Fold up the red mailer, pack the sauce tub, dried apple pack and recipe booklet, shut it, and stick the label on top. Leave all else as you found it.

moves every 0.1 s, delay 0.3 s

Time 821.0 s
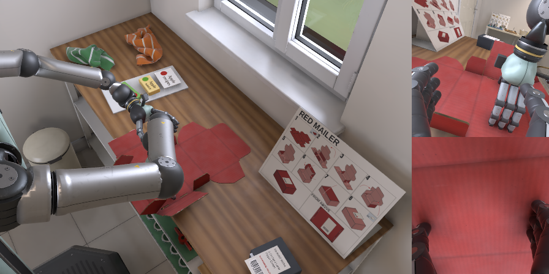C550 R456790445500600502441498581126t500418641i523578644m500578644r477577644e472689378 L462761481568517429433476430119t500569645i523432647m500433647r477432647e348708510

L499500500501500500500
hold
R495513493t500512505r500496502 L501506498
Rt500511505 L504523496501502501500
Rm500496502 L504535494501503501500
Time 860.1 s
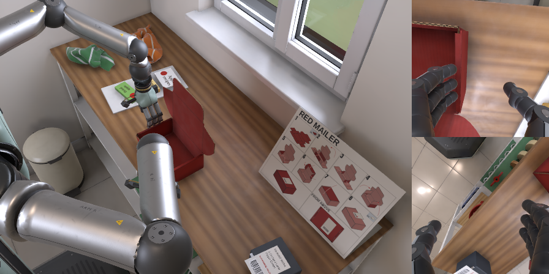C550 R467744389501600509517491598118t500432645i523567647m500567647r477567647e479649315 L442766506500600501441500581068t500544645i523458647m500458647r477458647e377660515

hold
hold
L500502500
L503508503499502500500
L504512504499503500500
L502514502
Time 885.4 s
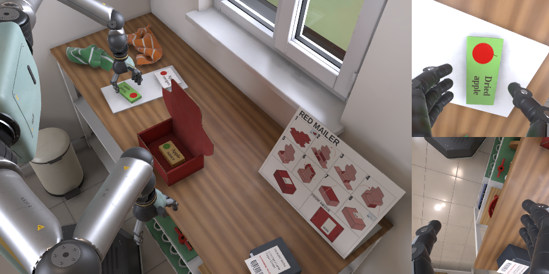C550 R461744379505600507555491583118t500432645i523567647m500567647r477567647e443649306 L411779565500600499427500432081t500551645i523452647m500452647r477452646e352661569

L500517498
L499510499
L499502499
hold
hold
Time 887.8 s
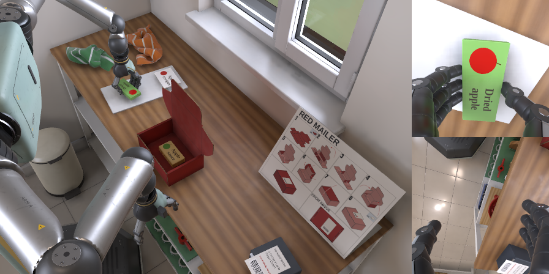C550 R462744380504600507555491583118t500432645i523567647m500567647r477567647e443649306 L411778565500600500427500431051t500537645i523468647m500468647r477468647e350660569

L513481465500517501500
L513492462500517501500
L512497462500518500500e528500502
L510498465500518500500e528498501
L511497467500518500500
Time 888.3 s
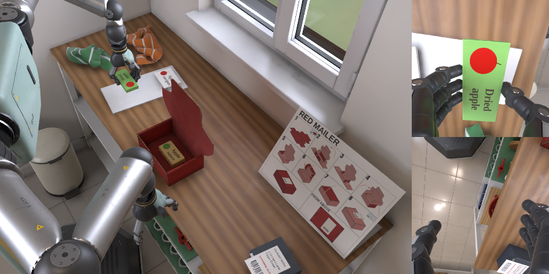C550 R461744379505600507555491583118t500432645i523567647m500567647r477567647e443649306 L416762551500600500412500453051t500537645i523468647m500468646r477469646e353659570

L511497466500518500500
L511497465499518500500
L511498466499518500500
L511498466500518500500
L511498467500518500500
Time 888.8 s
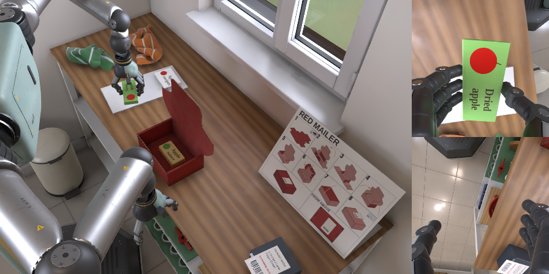C550 R461744379505600507555491583118t500432645i523567647m500567647r477567647e443649306 L422761532500600501401500485051t500537645i523468647m500468646r477469646e369659569

L513498468500518500500e539497489
L514498469500518500500
L516498469499519500500
L517499469499519500500
L519500471500518500500
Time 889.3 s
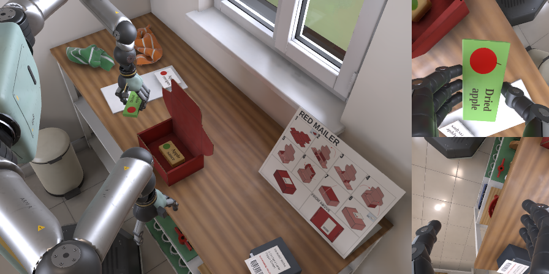C550 R461744379504600507555491583118t500432645i523567647m500567647r477567647e443649306 L430760514500600501402500520051t500537645i523468647m500468646r477469646e389659564

L520500472500518500500
L521499473500518500500
L521500473500518499500
L521500473499518499500e529498477
L522500473499518500500
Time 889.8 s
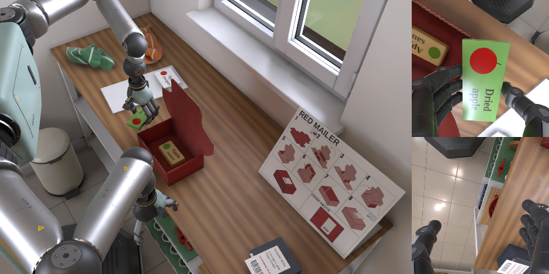C550 R461744379504600507555491583118t500432645i523567647m500567647r477567647e443649306 L441760498499600500415499553051t500537645i523468647m500468646r477469646e408660554

L525500472500516500500
L527502470500514500500
L528505470500510499500
L525506475500505499500
L514504486
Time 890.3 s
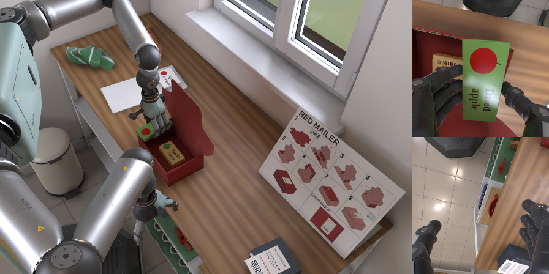C550 R461744379505600507555491583118t500432645i523567647m500567647r477567647e443649306 L454761483499600500437499578051t500537645i523468647m500468646r477469646e424660539

L504501496
L499499501
hold
L499499501500501500500
hold
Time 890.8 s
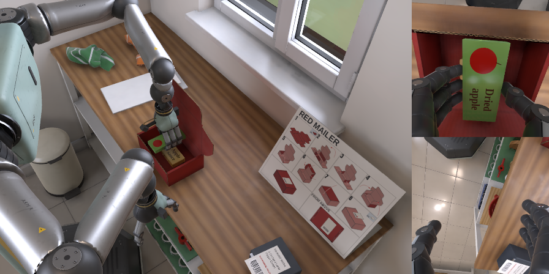C550 R462744379504600508555491583118t500432645i523567647m500567647r477567647e443649306 L463763474500600500443499582051t500537645i523468647m500468646r477469646e430662531

L502505502
L506514506
L507522507
L504527504e503513493
L501527501
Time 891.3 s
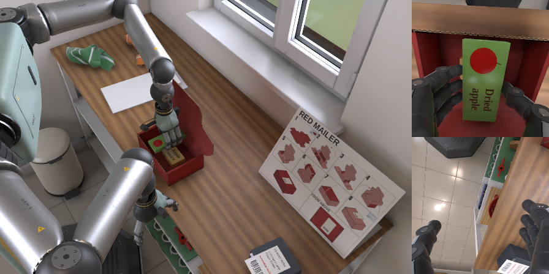C550 R462744379504600508555491583118t500432645i523567647m500567647r477567647e443649306 L464765474500600500444499583051t500537645i523468647m500468646r477469646e430663531

L499525500
L498520500
L498514501
L499508501t500495500i500502500m500502500r500502500
Lt500499500i500501500m500501500r500501500
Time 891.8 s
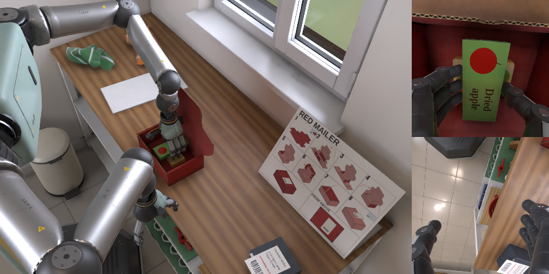C550 R462744379504600508555491583118t500432645i523567647m500567647r477567647e443649306 L466779476499600501444499583051t500537645i523468647m500468646r477469646e431671528

L499499500t500501500i500499500m500499500r500499500
L499499500i500499500m500499500
Lt500501500i500498500m500498500r500498500
Li500498500m500498500r500498500
L499498501t500505500i500494500m500494500r500494500
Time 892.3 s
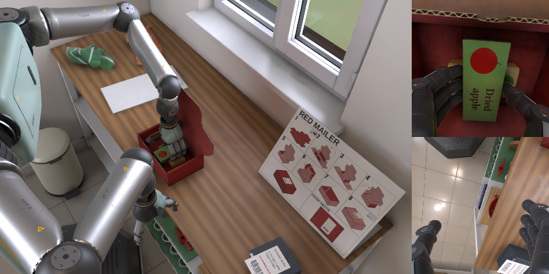C550 R461744379504600508555491583118t500432645i523567647m500567647r477567647e443649306 L466782476500600500444499583054t500540645i523467647m500467647r477468646e430672527

Lt500508500i500490500m500489500r500488500
Lt500509500i500489500m500489500r500488500
Lt500505500r500492500
Lt500502500r500497500
hold
hold
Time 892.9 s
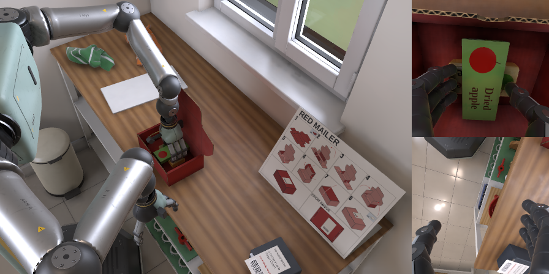C550 R461744379504600508555491583118t500432645i523567647m500567647r477567647e443649306 L466782476500600500444499583074t500547645i523456647m500456647r477455647e430672528

L498500501
hold
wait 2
L498476500
L495454500500499500500e499473509
L490449506500496500500e494471515
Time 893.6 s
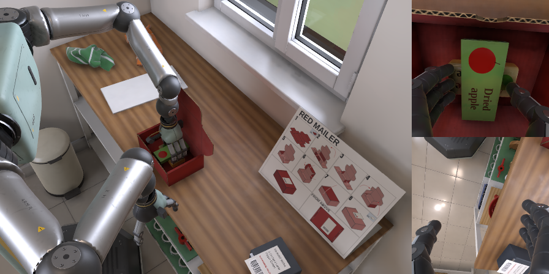C550 R461744379504600508555491583118t500432645i523567647m500567647r477567647e443649306 L466782476500600501444499583075t500548645i523454647m500455647r477455647e430672528

L482456514500492500500t500502500i500498500m500498500r500498500e486475523
L471473528500487500500t500505500i500495500m500494500r500495500
L461489541500484500500t500508500i500491500m500491500r500491500
L457497546500482500500t500511500i500490500m500490500r500489500
L456499547500480501500t500512500i500489500m500489500r500489500
